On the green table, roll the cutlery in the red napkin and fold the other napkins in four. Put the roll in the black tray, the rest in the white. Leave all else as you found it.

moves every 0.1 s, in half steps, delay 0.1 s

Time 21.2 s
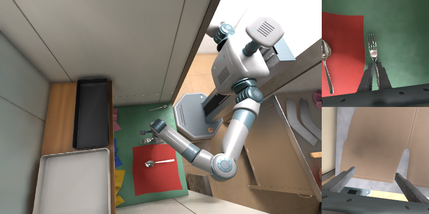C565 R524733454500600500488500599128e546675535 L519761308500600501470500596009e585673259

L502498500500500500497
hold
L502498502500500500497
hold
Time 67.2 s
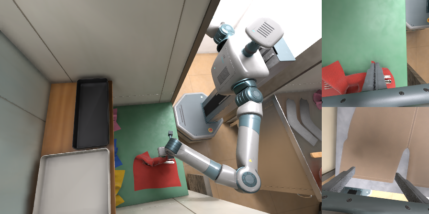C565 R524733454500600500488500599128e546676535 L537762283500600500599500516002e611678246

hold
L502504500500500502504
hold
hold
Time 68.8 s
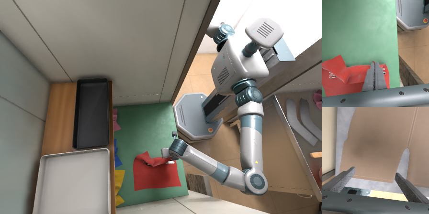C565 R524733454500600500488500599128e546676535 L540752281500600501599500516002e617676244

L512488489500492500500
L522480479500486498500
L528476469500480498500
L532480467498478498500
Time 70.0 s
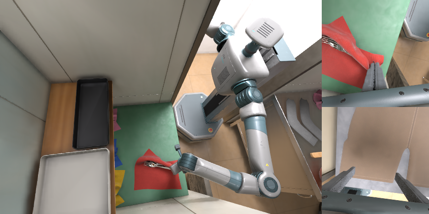C565 R524733454500600500488500599128e546676535 L551753264500600500585500553002e633678242

L512534479500482500500
L512532481500482500500
L510520488
L505508495
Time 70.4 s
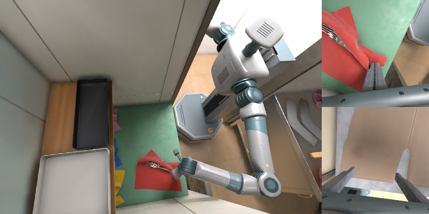C565 R524733454500600500488500599128e546676535 L553759260500600500578500562002e635680241

hold
hold
hold
L502498502
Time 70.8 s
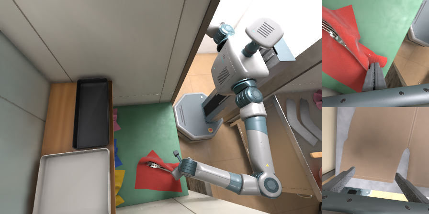C565 R524733454500600500488500599128e546676535 L553760260500600500578500563002e636680241

L501492506500502500500
L499484516500506500500
L495476526500508500500
L494474532500510500500
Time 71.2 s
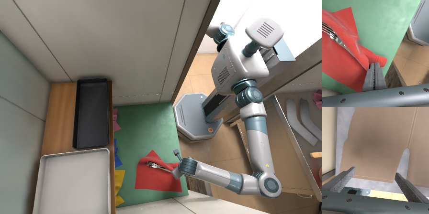C565 R524733454500600500488500599128e546676535 L553758261500600500579500561002e635680241

L493478536500512500500
L492484540500518500500e476488503
L491492545500522500500
L488496550500524500500
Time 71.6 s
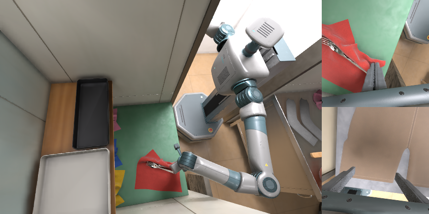C565 R524733454500600500488500599128e546676535 L552755268500600500584500554002e633679242

L488498552500526500500
L488498552500526500500
L490500551500526500500
L490502551502524500500
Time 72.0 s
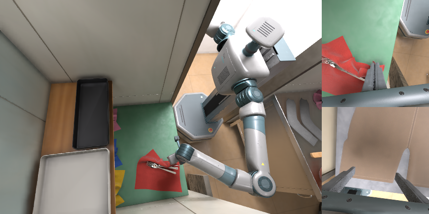C565 R524733454500600500488500599128e546675535 L549755277500600500592500540002e627678242

Re500504498 L490504551502522502500e463492508
L490506551500522502500
L490508551500520502500
L492510551500518500500
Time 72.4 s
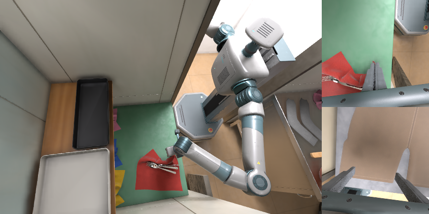C565 R524733454500600500488500599128e546676535 L547756286500600500597500526002e621677243

L492514551500518500500
L492514551500518500500
L495512542500516500500
L497506525
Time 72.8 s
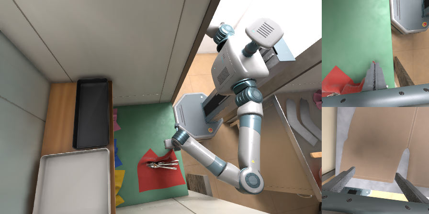C565 R524733454500600500488500599128e546676535 L545759295500600500599500515002e614677245

hold
hold
hold
hold
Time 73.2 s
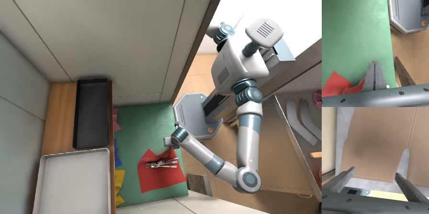C565 R524733454500600500487500599128e546676535 L545760297500600500599500512002e612677246

L505492493
L509486486
L512482479
L512482479
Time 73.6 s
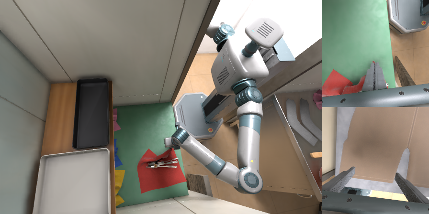C565 R524733454500600500488500599128e546676535 L546759295500600500599500512002e613677245

L512482479
L512482479
L513484477500496500500
L515486474500494500500
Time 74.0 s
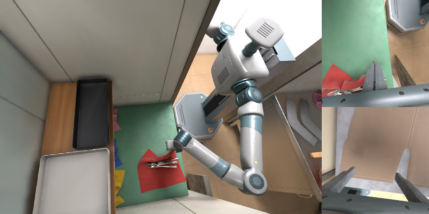C565 R524733454500600500488500599128e546676535 L548756291500600500599500513002e618677244

L514488470500492500500
L514488470500492500500
L514490470500490500500
L515490472500490500500
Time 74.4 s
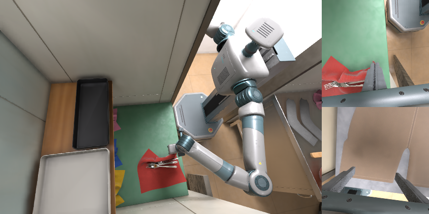C565 R524733454500600500488500599128e546676535 L550754285500600500598500518002e623677243

L513492473498490500500
L511494473498492500500
L509496474500492500500
L509498474500492500500
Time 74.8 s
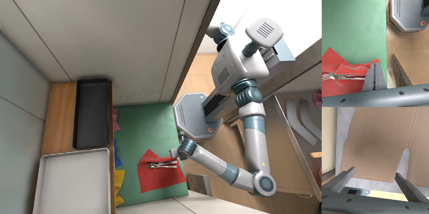C565 R524733454500600500488500599128e546676535 L552753280500600500597500523002e628678242

L511498475500490500500
L512498477498490500500
L507498484
L505498493
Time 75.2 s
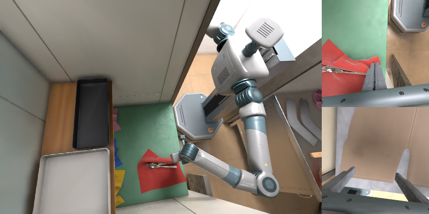C565 R524733454500600500488500599128e546676535 L554753275500600500596500529002e631678242

hold
hold
L503498493500496500500
L505500485500490500500
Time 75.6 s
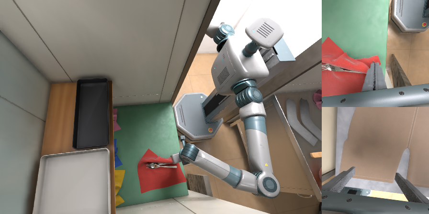C565 R524733454500600500488500599128e546676535 L554753275500600500596500530002e632678242

L505500476500486500500
L505500476500486500500
L505500476500486500500
L505500476500486500500
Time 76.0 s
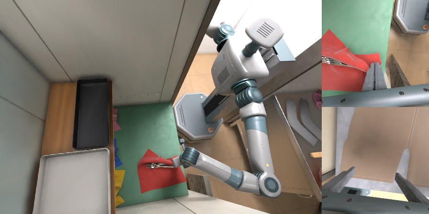C565 R524733454500600500488500599128e546676535 L554753271500600500593500537002e634679241

L505500476500486500500
L505500476500488500500
L505500485500492500500
hold
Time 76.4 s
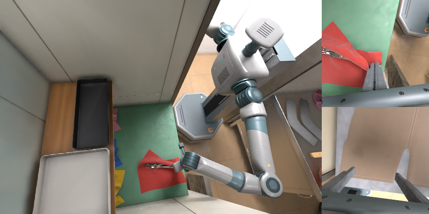C565 R524733454500600500488500599128e546676535 L555754266500600500590500545002e636679241

hold
hold
hold
hold
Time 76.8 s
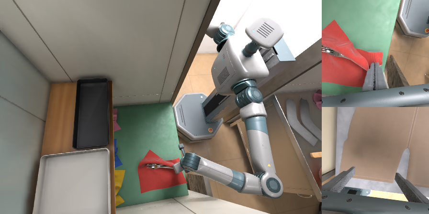C565 R524733454500600500488500599128e546676535 L555754266500600500589500545002e637679241

L502502500
L503506495
L505510493
L504510491
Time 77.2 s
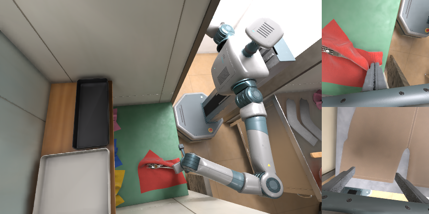C565 R524733454500600500488500599128e546676535 L555755265500600500589500545002e637680241

L504510491
L504510491
L505510493
L505512495
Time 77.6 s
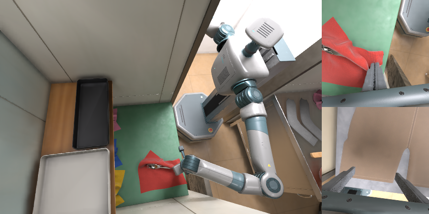C565 R524733454500600500488500599128e546676535 L556757263500600500589500545002e637680241

L505512495
L505512495
L503508495
hold
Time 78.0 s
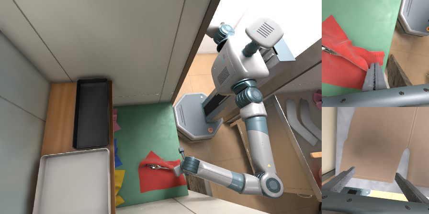C565 R524733454500600500488500599128e546676535 L556760262500600500589500545002e638681241

hold
hold
L502496502500500500510
L502496502500500500507
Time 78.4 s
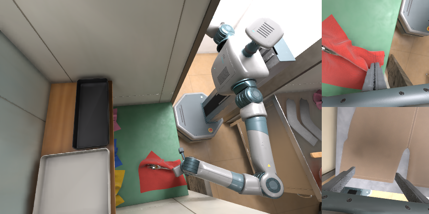C565 R524733454500600500488500599128e546676535 L556760262500600500589500545004e638681241

L502496502500500500505
hold
L500498502
hold
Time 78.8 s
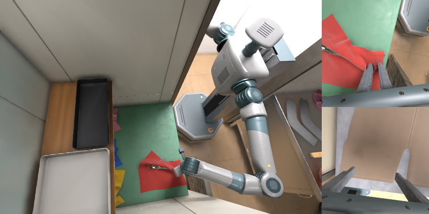C565 R524733454500600500488500599128e546676535 L556760262500600500589500545017e638681241

L500498502498500500509
hold
L502496502
L502488500
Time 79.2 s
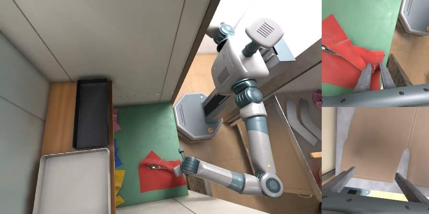C565 R524733454500600500488500599128e546676535 L556760262500600500589500545026e638681241

L502480498
L502474498
L502468498500500500514
L495448505
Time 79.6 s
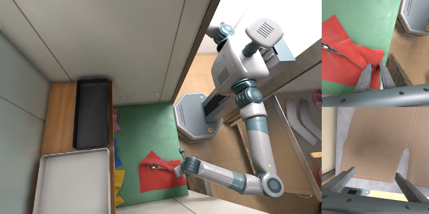C565 R524733454500600500488500599128e546676535 L556757261500600500589500545031e639680241

L488430513e482482502
L488442513e480482502
L495468507
hold
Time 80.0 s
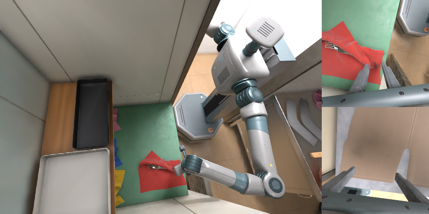C565 R524733454500600500488500599128e546675535 L554747262500600500589500545040e637678241

hold
hold
hold
L468498523500506500500
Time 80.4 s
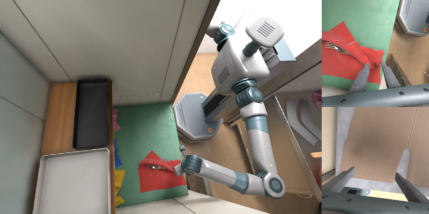C565 R524733454500600500488500599128e546675535 L555747262500600500589500545040e637678241

L435498542500514500503
L412498557500522500500e393476516
L408498560500522500500
L410494560500522502500
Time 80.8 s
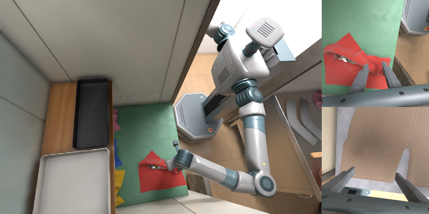C565 R524733454500600500488500599128e546676535 L543747269501600500593499537043e626676242

L412494559500522502503
L410496560500522502500
L410498560500522500500
L410498558500522500500
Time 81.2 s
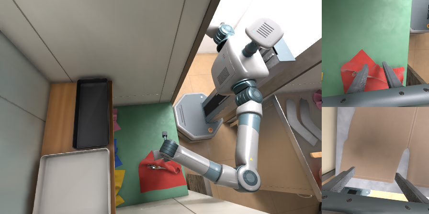C565 R524733454500600500488500599128e546676535 L527747280501600500597499524046e608673248

L415498555498520502500
L443498539498514502500
hold
L495498505500502502500
